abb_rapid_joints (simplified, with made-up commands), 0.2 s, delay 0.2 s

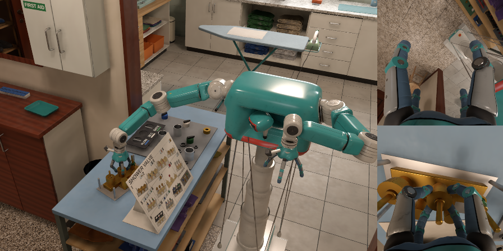R joints 17 70 -26 59 78 -72 -149, 366 -671 71, 1 0 -100, -68 73 -1, 40, tips 0 -27 124, 26 0 123, 0 27 123, -28 0 123. L joints 87 49 -59 109 -79 102 -10, 396 141 391, 0 0 -100, 0 -100 0, 126, tips 0 73 123, 73 0 123, 0 -73 123, -73 0 123. Torso joints 563. Base. Camera 1597 234 1348, -77 -33 -55, -41 91 2
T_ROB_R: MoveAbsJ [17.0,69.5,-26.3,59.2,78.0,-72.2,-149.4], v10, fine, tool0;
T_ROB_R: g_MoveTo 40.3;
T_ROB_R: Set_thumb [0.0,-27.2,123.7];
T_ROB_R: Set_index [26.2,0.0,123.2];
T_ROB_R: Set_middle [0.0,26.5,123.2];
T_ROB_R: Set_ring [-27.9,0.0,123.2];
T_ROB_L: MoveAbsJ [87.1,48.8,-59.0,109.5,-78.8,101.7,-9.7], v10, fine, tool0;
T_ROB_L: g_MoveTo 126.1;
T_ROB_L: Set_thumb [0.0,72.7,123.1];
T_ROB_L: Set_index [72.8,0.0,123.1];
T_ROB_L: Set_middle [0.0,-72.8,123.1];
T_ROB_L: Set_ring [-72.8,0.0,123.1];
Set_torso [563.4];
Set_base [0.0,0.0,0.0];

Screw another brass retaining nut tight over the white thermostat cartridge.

T_ROB_R: MoveAbsJ [17.2,69.4,-26.1,58.9,78.0,-72.6,-112.9], v10, fine, tool0;
T_ROB_R: g_MoveTo 24.3;
T_ROB_R: Set_thumb [0.0,-11.2,117.7];
T_ROB_R: Set_index [8.2,0.0,115.2];
T_ROB_R: Set_middle [0.0,8.5,115.2];
T_ROB_R: Set_ring [-7.9,0.0,115.2];
T_ROB_L: MoveAbsJ [87.2,48.8,-59.0,109.5,-78.7,101.7,-9.7], v10, fine, tool0;
